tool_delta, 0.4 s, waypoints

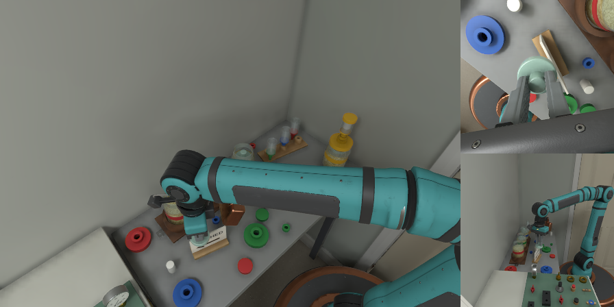R -92 661 345, 0 100 -1, -18 1 98, 20. Camera 1595, -1 73 68, 100 2 0

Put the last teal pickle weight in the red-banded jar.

R559636459499500495493
